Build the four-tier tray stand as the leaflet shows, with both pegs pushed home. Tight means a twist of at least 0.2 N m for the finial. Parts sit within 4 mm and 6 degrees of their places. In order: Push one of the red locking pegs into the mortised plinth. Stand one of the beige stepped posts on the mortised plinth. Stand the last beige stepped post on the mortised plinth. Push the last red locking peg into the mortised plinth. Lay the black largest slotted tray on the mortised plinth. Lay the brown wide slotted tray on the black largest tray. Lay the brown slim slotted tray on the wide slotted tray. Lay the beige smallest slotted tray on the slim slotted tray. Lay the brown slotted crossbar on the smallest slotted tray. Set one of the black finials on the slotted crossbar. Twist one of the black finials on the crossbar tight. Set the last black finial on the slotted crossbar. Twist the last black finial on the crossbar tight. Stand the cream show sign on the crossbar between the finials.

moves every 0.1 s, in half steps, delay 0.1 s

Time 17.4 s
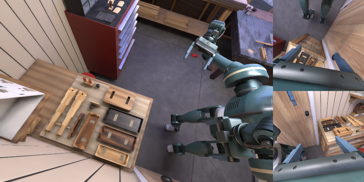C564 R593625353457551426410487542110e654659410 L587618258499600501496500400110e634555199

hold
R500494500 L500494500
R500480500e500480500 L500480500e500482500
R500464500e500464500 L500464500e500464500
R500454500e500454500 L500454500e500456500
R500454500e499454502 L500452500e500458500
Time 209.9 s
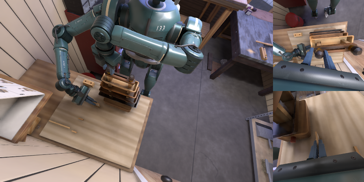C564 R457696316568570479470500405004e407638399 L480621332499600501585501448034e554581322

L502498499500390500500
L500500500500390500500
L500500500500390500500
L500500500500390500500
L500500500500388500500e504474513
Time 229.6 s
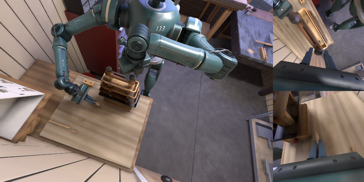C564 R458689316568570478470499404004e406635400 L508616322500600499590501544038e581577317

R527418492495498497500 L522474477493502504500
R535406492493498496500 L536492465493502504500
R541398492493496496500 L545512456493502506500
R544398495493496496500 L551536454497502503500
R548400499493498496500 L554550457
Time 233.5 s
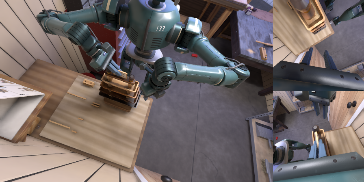C564 R496620327568570478469500405004e407609385 L529629305499600499590501544038e603589315

R502502501502500499500
hold
hold
R500502500500500500514
R500500500
R496492501
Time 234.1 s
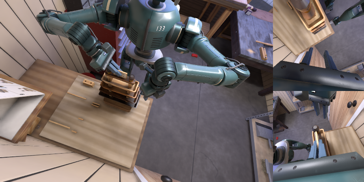C564 R496620327568570478469501405005e407609385 L529629305499600499590501544038e603589315

R493484504
R489476505
R487470504
R481466506e495480512
R473464508
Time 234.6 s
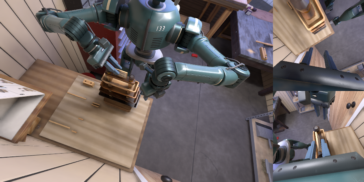C564 R493615328568570478469501405018e407608386 L529629305499600499590501544038e603589315

R464462512
R456462515
R447464517
R441464519
R443466521
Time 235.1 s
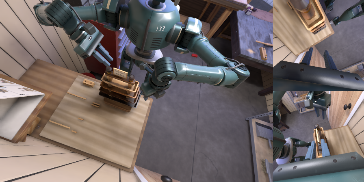C564 R483605331568570478469501405018e404604393 L529629305499600499590501544038e603589315

R447470517
R458476514
R471484508
R485492504
hold
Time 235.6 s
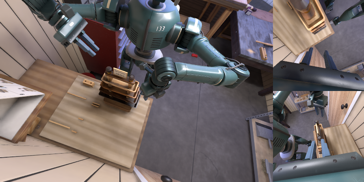C564 R470597335568570478469500405018e402603399 L529629305499600499590501544038e603589315

R500500500
hold
R502502499500500500506
R510506497
R521510494
R532516489
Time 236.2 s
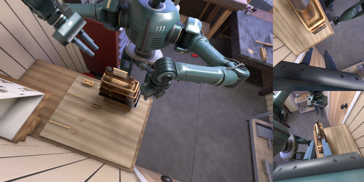C564 R470598335568570478469500405024e402603399 L529629305499600499590501544038e603589315

R541522484
R549526482
R553528483
R551526483e513496471
R546524485
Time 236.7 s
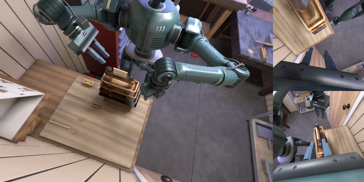C564 R483605331568570479469501405024e405604391 L529629305499600499590501544038e603589315

R536518488500500500500
R524514491
R513506496
hold
hold
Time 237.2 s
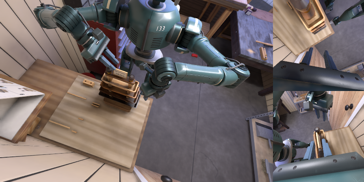C564 R491608328568571479469501405024e406604387 L529629305499600499590501544038e603589315

hold
hold
R502506499
R504512499
R508518498
R510522497
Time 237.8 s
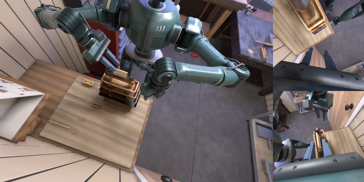C564 R491610328568570479469501405024e406605387 L529629305499600499590501544038e603589315

R512526497
R513528494
R513528496
R512524497
R508518498
